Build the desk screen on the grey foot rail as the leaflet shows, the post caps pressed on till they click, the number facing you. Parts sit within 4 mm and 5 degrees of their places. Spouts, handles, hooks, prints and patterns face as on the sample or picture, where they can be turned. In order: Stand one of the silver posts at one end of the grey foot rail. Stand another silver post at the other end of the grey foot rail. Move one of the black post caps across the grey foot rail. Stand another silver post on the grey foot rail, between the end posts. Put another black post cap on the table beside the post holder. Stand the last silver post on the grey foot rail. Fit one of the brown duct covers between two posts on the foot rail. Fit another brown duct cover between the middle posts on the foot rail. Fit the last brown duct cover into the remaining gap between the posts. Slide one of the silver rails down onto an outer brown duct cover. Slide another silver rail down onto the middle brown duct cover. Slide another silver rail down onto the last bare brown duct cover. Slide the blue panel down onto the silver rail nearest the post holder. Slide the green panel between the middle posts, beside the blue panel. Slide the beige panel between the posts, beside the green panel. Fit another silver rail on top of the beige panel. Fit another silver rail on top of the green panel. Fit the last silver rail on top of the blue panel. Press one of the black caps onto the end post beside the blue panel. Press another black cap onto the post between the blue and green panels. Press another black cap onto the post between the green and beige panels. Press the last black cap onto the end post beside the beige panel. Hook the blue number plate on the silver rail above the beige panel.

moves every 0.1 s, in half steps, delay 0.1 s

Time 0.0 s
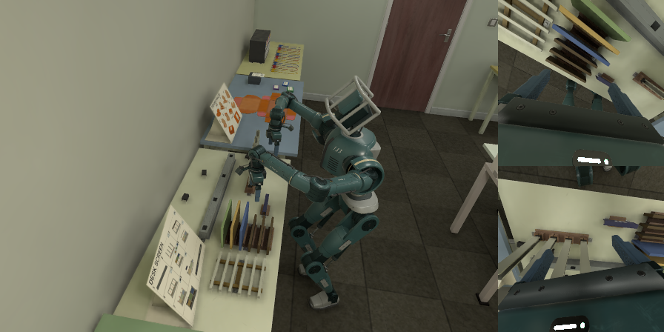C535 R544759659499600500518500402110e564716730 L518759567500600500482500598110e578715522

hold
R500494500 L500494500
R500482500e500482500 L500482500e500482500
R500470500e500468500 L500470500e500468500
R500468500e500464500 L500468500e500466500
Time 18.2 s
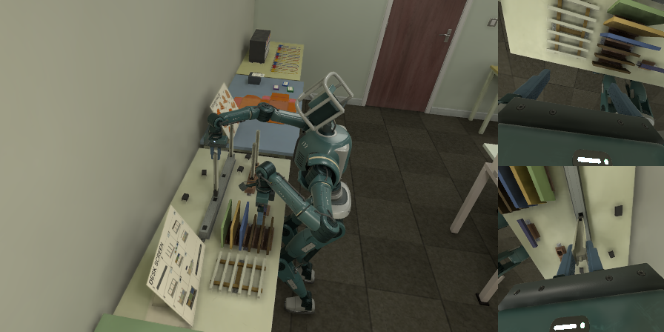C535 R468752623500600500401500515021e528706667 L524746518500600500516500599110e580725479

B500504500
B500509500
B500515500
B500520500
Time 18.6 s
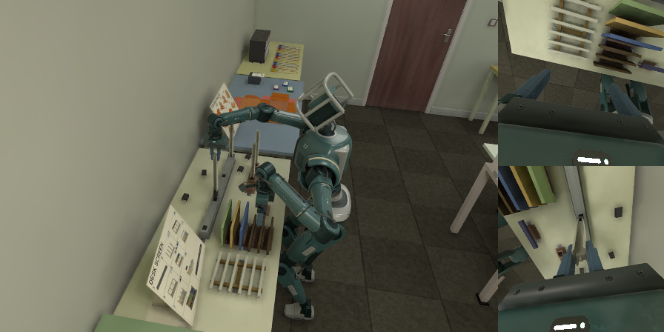C535 R468752621500600500401500515021e528706666 L524746516500600499516501599110e579725477

B500524500
B500527501
B500530501
B500533500
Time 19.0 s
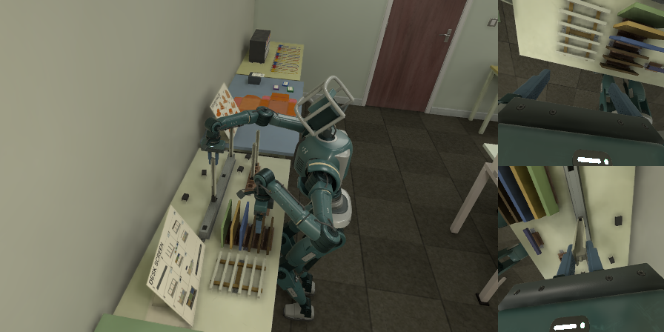C535 R466752610500600500401500515021e526706656 L522746505500600500516500599110e578725468

B500535500
B500536500
B500537500
B501537500
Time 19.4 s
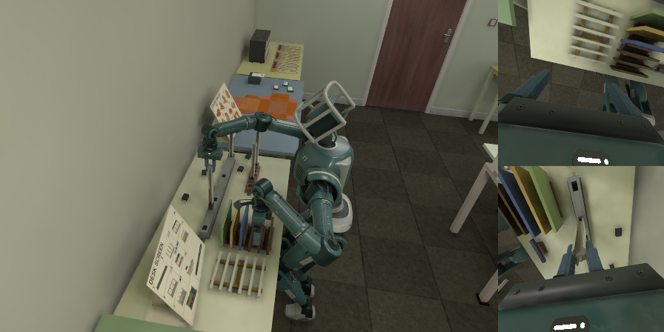C535 R464752594500600500401500515021e524706641 L520746489500600500516500599110e576725453

B501536500
B500534500
B500532500
R501498502 B500529501
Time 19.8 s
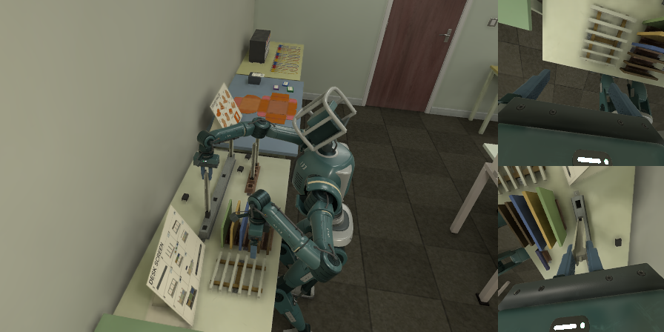C535 R461752579500600500401500515021e521706625 L517746474500600500516500599110e573725437

B500526501
B500522500
B500517500
B500512500
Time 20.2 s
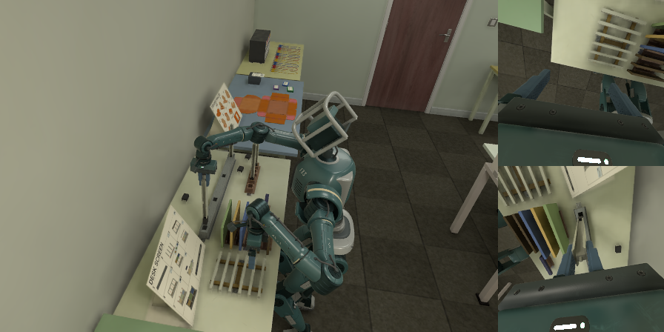C535 R460752568500600500401500515021e519706614 L516746463500600500515500599110e571725426

B500507500
hold
hold
R501500502
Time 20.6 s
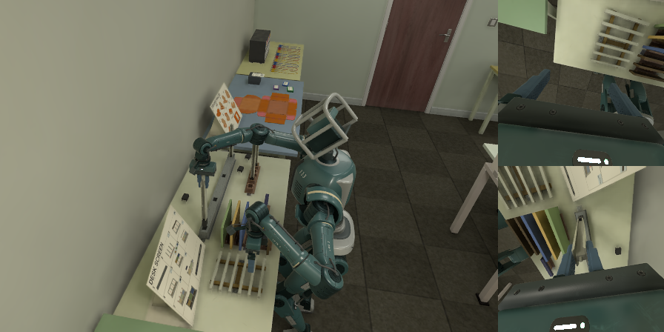C535 R459752566500600500401500515021e519706610 L516746461500600500515500599110e571725422

R499506503
R498514501
R498518501
R501516502
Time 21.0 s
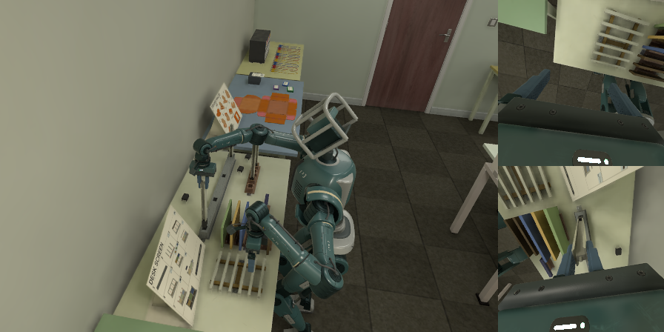C535 R459754566500600500401500515021e519707611 L516746461500600500515500599110e571725422

R501508502
hold
hold
hold
hold
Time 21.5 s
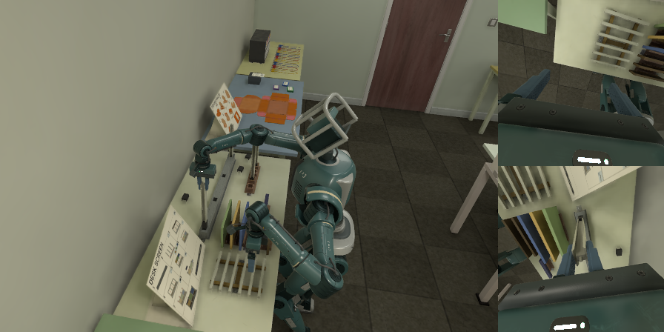C535 R459756566500600500401500515021e519708611 L516746461500600500515500599110e571725422

R500500500
R499502498
R496504497
R496506497
R500508500
R500510500
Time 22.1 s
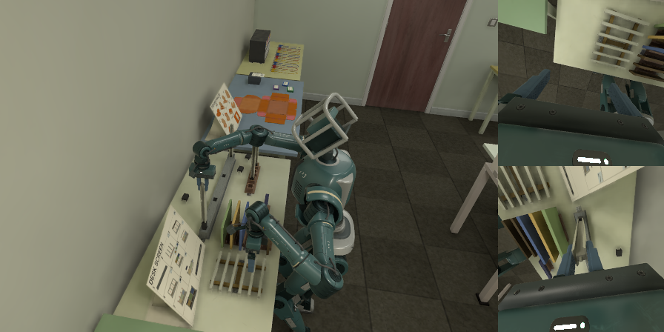C535 R458757566500600500401500515021e518709610 L516746461500600500515500599110e571725422

R500510500
R500512500
R500510500
R500510500
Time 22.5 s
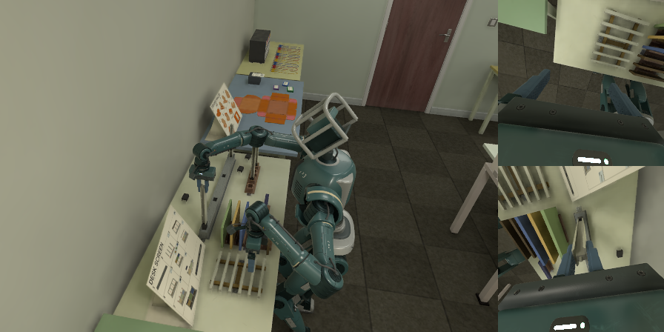C535 R459759566500600500401500515021e518710611 L516746461500600500515500599110e571725422

R500510500
R500510500
R500510500
R500510500
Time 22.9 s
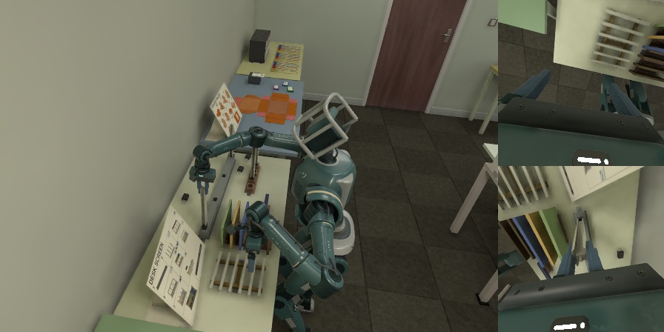C535 R459762566500600500401500515021e518711612 L516746461500600500515500599110e571725422

R500510500
R500510500
R500510500
R500510500
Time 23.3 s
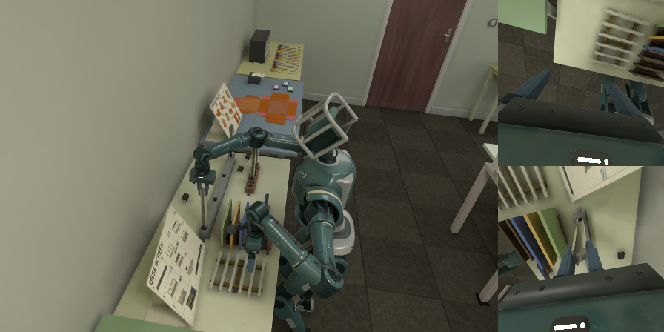C535 R458764566500600500401500515021e518712612 L516746461500600500515500599110e571725422

R500510500
R500510500
R500510500
R500510500
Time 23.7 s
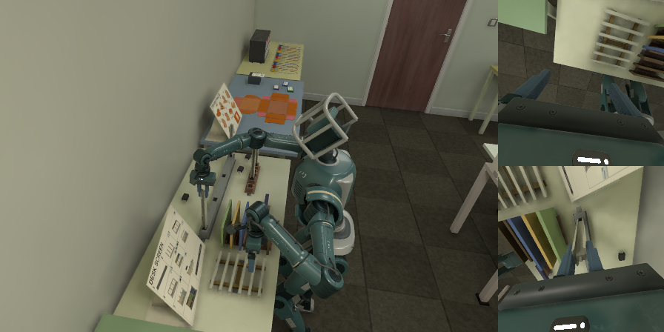C535 R459766566500600500401500515021e518713612 L516746461500600500515500599110e571725422

R500508500
R500504500
hold
hold
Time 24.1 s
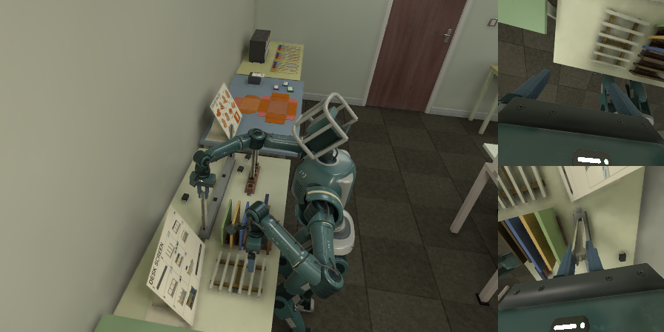C535 R458768566500600500401500515021e517714612 L516746461500600500515500599110e571725422

R500500500500500500514
hold
hold
hold
hold
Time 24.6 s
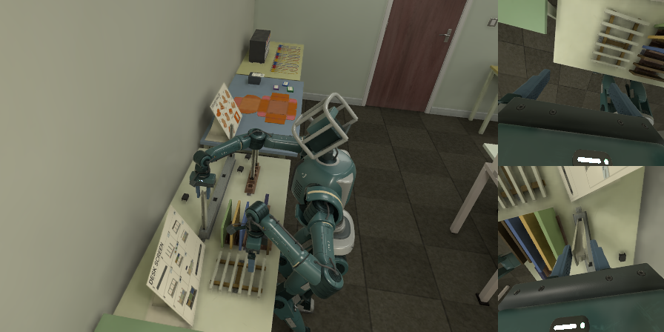C535 R458768566500600500401500515035e517714612 L516746461500600500515500599110e571725422

hold
hold
hold
R500480500
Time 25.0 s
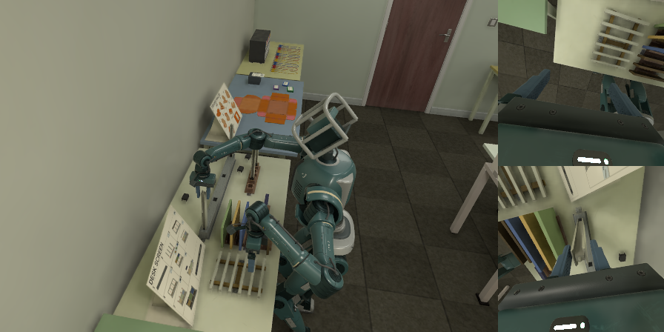C535 R458768566500600500401500515035e517714612 L516746461500600500515500599110e571725422

R500456500
R498436501500502500500
R498430505498504501529
R491442518495514503500
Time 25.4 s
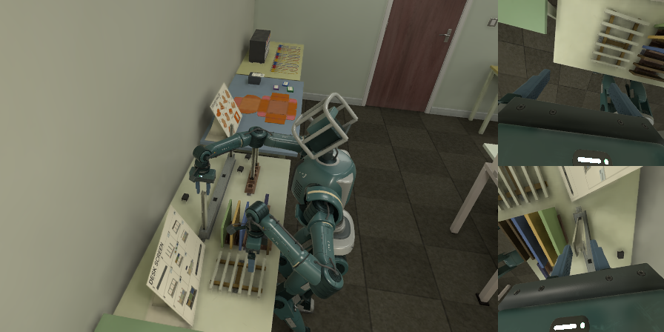C535 R458760566500600500401500516035e518710611 L516746461500600500515500599110e571725422

R482464533490524502500
R471490551484536503500
R463510566481548507500
R458528575480554509500
